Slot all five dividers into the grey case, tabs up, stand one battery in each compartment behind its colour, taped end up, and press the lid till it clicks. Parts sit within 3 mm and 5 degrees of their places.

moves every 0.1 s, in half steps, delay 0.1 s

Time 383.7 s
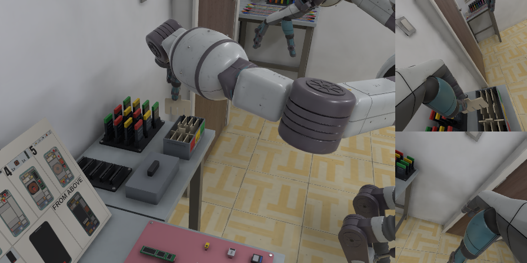C531 R576621597500600500416500555119t521486652i530630654m506630655e663580679 L493634529500600507498507400000t521453653i525434655m509444579e558585412

L528532524501518498500
L510532510
L503522499
hold
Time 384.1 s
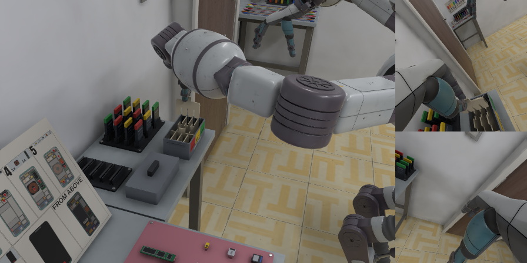C531 R576621597500600500416500555119t521486652i530630654m506630655e663580679 L498640534501600507487508401000t521453653i525434655m509444579e556586413

hold
hold
L501514503500498500500
L501528503500496500500
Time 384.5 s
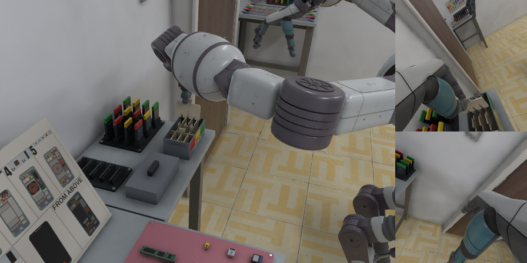C531 R576621597500600500416500555119t521486652i530630654m506630655e663580679 L499641534501600508487508401000t521453653i525434655m509444579e556586413

L502532501
L500528500
L500530500
L500536500
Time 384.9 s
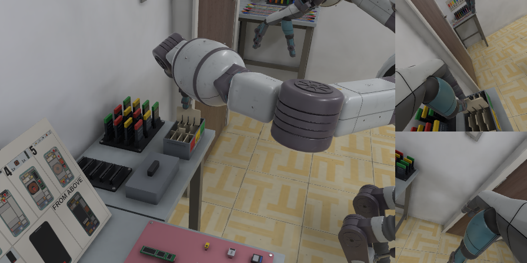C531 R576621597500600500416500555119t521486652i530630654m506630655e663580679 L499647534501600508489508401000t521453653i525434655m509444579e556587413

L500542500
L500544500
L500536500
L501524498
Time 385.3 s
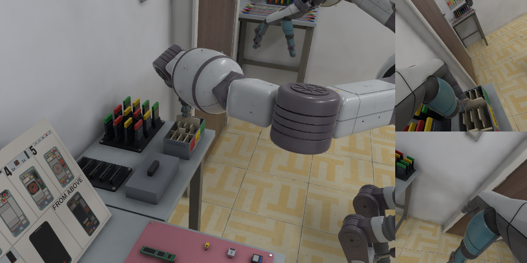C531 R576621597500600500416500555119t521486652i530630654m506630655e663580679 L499655534502600508489508401000t521453653i525434655m509444579e556589413

L500510500
hold
L500500500
hold
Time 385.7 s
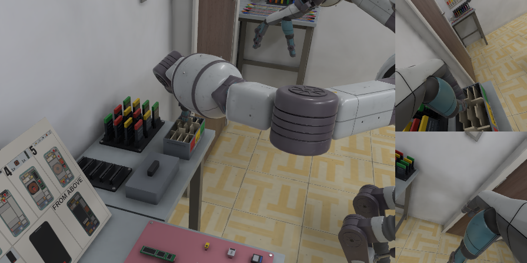C531 R576621597500600500416500555119t521486652i530630654m506630655e663580679 L499658534501600508489508401000t521453653i525434655m509444579e555590413

Lt502494498i501506498
Lt500498499i500502499
Lt500501500i500499500
hold
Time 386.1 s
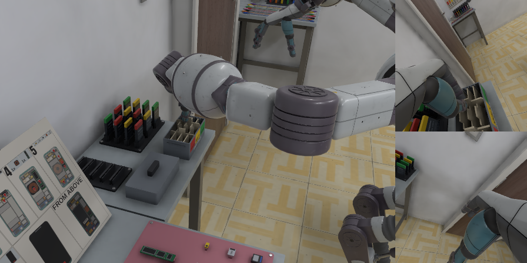C531 R576621597500600500416500555119t521486652i530630654m506630655e663580679 L499658534501600508489508401000t521453653i525434655m509444579e555590413

Lt500501500
Lt500501500i500499500
Lt500503500i500498500
hold
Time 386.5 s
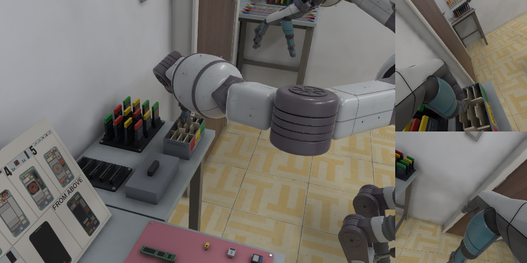C531 R576621597500600500416500555119t521486652i530630654m506630655e663580679 L499658534501600508489508401000t521454653i525432655m509444579e555590413

Lt500503500
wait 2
L500500500
hold
L502500501
L501498503
L499488502t501502501
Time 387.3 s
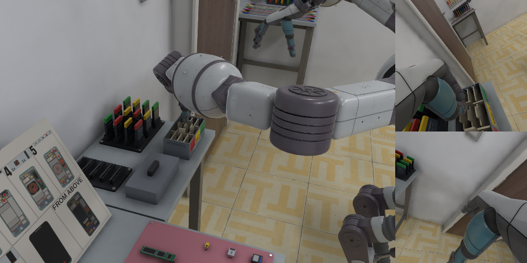C531 R576621597500600500416500555119t521486652i530630654m506630655e663580679 L499658534501600508489508401000t521457652i525431655m509444579e555590414

L500474500500498500500t500500501i499499500m500501502
L500464500500490500500i499497500m500501507
L498460499502482501500i499496500m500503506
L490466497502474501500t500503500i499494500m500500507
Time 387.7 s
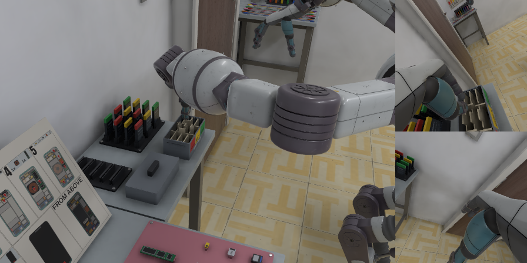C531 R576621597500600500416500555119t521486652i530630654m506630655e663580679 L499653534501600508492508401000t521458653i524430655m509445582e556588413

L481474492500466500500t500503500m500499505
L473486490500462500500m499499505
L467496489500460500500
L464500487502460501500m500500503
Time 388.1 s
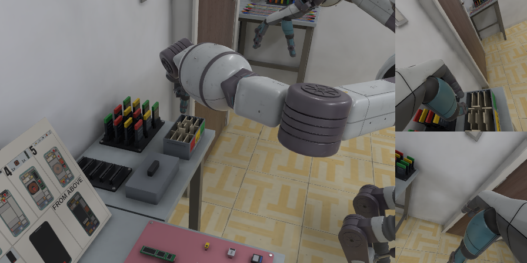C531 R576621597500600500416500555119t521486652i530630654m506630655e663580679 L494648533499600508518508402005t521460653i524424655m509446590e560587409

L464500487501462503500e507504490
L465500488501462503500m500500502
L465500488499460502500
L463498489499460502500
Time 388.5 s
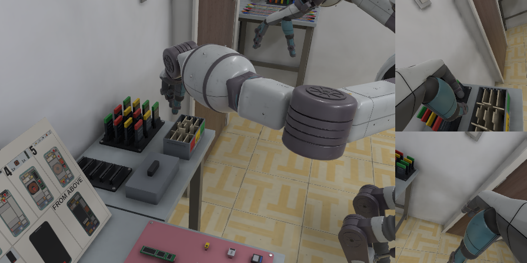C531 R576621597500600500416500555119t521486652i530630654m506630655e663580679 L487648530497600508545509411005t521460653i524424655m509446593e561587407

L463500489499460502500
L464500487501462503500
L464500487501462503500
L464500487499460502500
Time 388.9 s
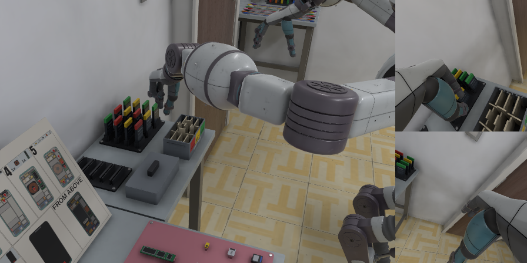C531 R576621597500600500416500555119t521486652i530630654m506630655e663580679 L480647528495600507566509425005t521460653i524424655m508446593e561585408

L464500490499460502500
L464502490499460502500
L464502487499460502500
L464500487499460502500e485488524
